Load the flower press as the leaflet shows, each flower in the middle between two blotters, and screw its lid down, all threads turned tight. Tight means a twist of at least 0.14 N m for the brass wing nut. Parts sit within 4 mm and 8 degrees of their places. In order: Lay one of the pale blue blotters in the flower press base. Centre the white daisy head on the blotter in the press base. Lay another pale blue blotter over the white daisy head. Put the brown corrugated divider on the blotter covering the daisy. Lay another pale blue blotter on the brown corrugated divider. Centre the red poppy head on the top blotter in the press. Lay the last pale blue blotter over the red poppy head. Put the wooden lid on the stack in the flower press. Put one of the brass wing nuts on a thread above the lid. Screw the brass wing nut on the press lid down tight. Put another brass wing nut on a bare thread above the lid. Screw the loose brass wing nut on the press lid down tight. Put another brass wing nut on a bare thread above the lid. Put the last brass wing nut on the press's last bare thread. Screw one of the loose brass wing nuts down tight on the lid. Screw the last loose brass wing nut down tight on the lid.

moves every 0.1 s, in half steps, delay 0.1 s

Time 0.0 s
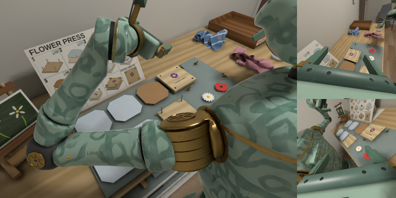C546 R600585401416542465481537591110e678618387 L500564375536540584578537449110e438594302

hold
R496500501 L498492506501500496500
R491502501 L495480515501500490500
R484504505 L491468529499502483500
R477506507501500498500 L491458541499504477500
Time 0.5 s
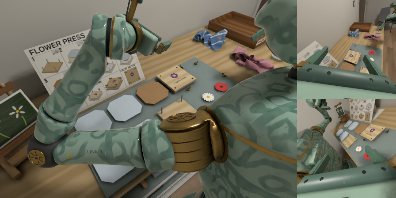C546 R599585401416542465481537591110e677618387 L500562377538538584579533449110e438594303

R466510508501498498500 L495452555498506472500
R457514510501498498500 L503448570496508472500
R450514512501498496500 L518452579493512475500
R448516511501498496500 L533460582491514482500
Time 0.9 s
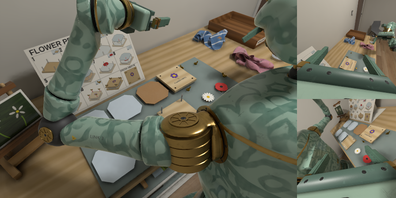C546 R591588403418544464480537591110e673618391 L500551390550532581581515444110e439593316

R443518508502498494500 L546474581488514490500
R439522506504498495500 L555488578488514498500
R434524505506498494500e451504523 L562508571488514505500
R429528501507498492500e445504523 L561530565488514513500
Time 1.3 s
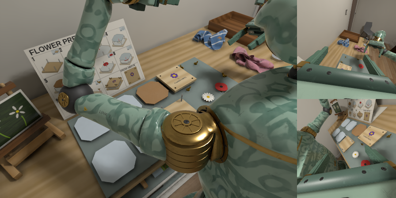C546 R578592405421548463480537591110e665618396 L510547407560536571575505434110e446587337

R425530498509498490500 L554552555490516518500
R423532497509496490500 L544574541493518521500
R430534495509496490500 L531590522496520520500e514532517
R437534493511496491500 L519598508497522518500e504544501
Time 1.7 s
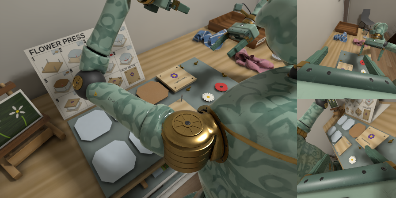C546 R562599405426556464479533592110e653617401 L520560418563549560565510425110e454585348

R446530492513498491500 L509600492498522514500e494548486
R454528492511498491500 L502598480498520512500e487550473
R461526492511498493500 L499596468499520510500e483552466
R464526493511498493500 L498592460500520508500
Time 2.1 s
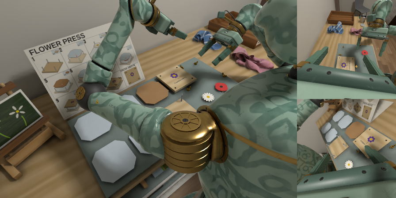C546 R551606403431564467479526594110e644616404 L522581416566557549551515415110e453595346

R469526492511498493500 L498588451498520506500
R471522493510498495500 L499584443499520504500
R475522494508498494500 L501580437497520501500
R476522495508498494500 L502574432497520501500
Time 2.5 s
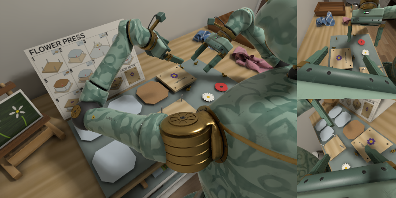C546 R544611402434569471479520596110e639615405 L522600405570559539538516409110e449605336

R480520496508498494500 L504566432498518499500
R485516495508498494500 L505554437498516499500
R489512496508498496500 L505542445498512499500
R490510497505498497500 L505530456498510499500
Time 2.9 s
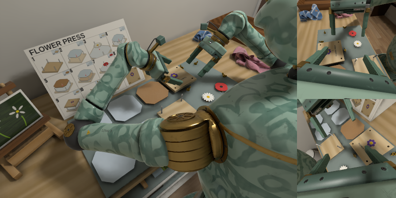C546 R540616401438574474478515596110e635614406 L522613392575560530526515405110e445611323

R494506498 L504518472
hold
hold
L501498498
hold
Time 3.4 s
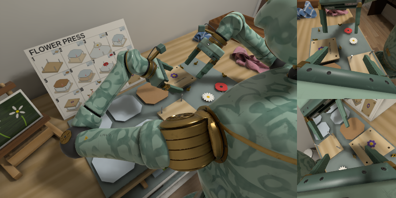C546 R539617401439575474477514596110e634614406 L523617387576560527523514404110e444612317

hold
R503498499
hold
R501498498
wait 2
B499500501
B496501510
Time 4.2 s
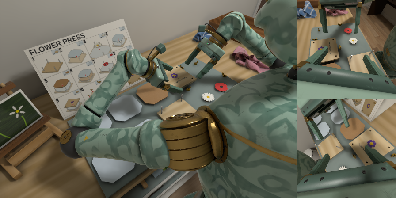C546 R539617401439575474477514596110e634614406 L523617387576560527523514404110e444612317

B491501525
B485502542
B480503555
B477503564
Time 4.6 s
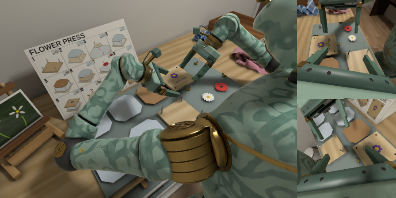C546 R532617394440575470471514594110e627614405 L517617379574560532529514405110e443612304

B475503569
B475502569
B476502564
B480502555
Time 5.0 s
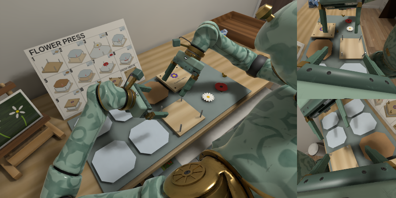C546 R514617372448575459453514587110e605614402 L502616354566560546547514413110e445612266

B485503543
B490502528
hold
hold
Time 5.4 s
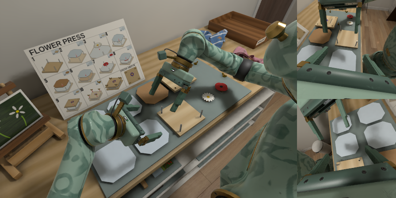C546 R505617355453575453442514580110e590614397 L495616336559559554559514420110e450612241

hold
hold
hold
hold
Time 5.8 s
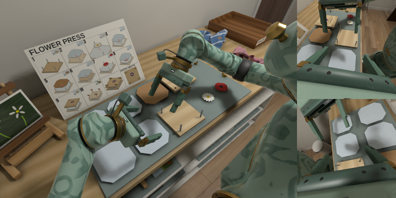C546 R505617355453575452441514580110e590614397 L495617336559560554559514420110e450612241

hold
R490504491 L504504501
R477512480 L509512505
R456526467 L514528509
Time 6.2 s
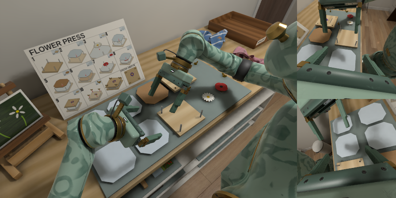C546 R504617355453575452441514580110e590614397 L496617336559560554559514420110e450612241

R443542459 L517542512
R447556463 L516554509
R461560471 L512560508
R480550483 L507550504
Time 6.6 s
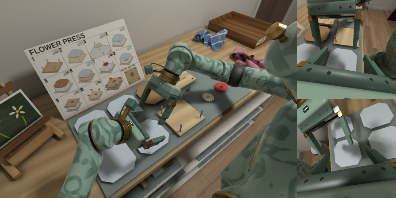C546 R494626347454575452441514580110e582617391 L499625339560559554559514420110e452616242

R492532493 L504534499
R499516497 L501516498
hold
hold
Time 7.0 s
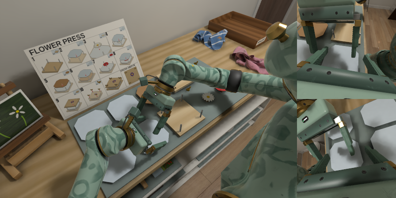C546 R491633345454575452441514580110e581621388 L500633339560559554559514420110e454619241

R502498501
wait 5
L503498499
hold
hold
L500498500
hold
R501502498 L501500498
R496518492 L501514496
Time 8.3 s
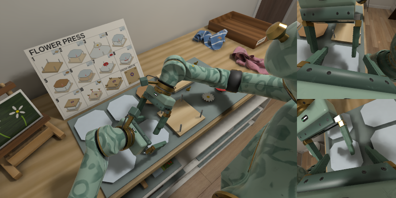C546 R491633345453575452441514580110e581621389 L499633339559559554559514420110e454619241

R491534487e497524482 L500530494
R493542487 L499538496
R498538493 L499536496
R501522498 L501522498
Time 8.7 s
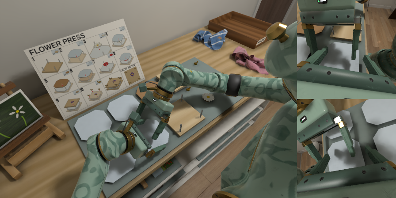C546 R490640343453575452441514580110e581625386 L499638338560559554559514420110e455621239

hold
hold
R500498500502500501479 L503500499499500502479
hold
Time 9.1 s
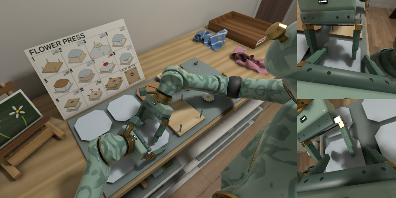C546 R490642343453575452441514580110e582627385 L499641338560559554559514420110e455622238

L500498500
hold
R503496497 L497494501
R504482495 L499482502
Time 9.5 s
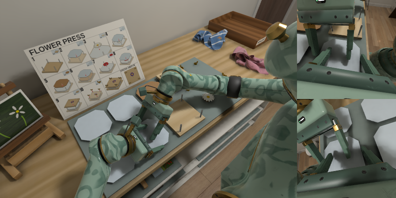C546 R489642343453575454441513580090e582626385 L500641338559560554558514420089e455621238

R506464495 L501464503
R512442502 L508444509
R524430512 L519432519
R552438529 L547438538
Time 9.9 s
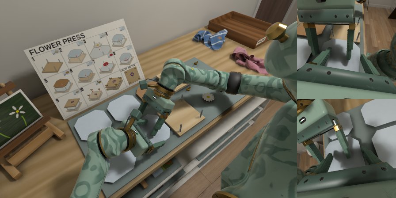C546 R491634344453575454442513580090e581623387 L501633339559560554558514420090e454620240

R576454546e560488537 L571456554
R593474558e581500536 L589474565502500501500
R597490559 L594488569
R592498556 L589494563
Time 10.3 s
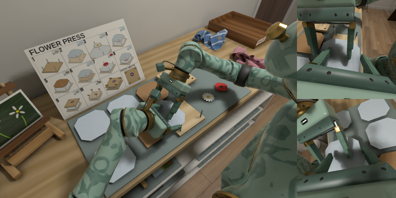C546 R506626355452575454442512580090e592619395 L516626350560560553558513420090e454622258

R581502548 L577496555
R561504533 L555498540
R538506518 L533500527
R519504506
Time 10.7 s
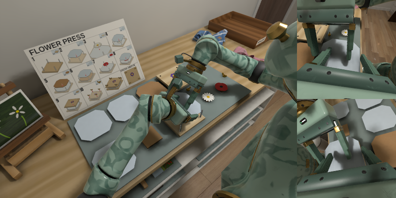C546 R520626365452575454442513580090e609619399 L531626360560560553558514420090e460624277

L503498505
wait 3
L497498503
hold
hold
R503514497498500499500 L497512503502500501500
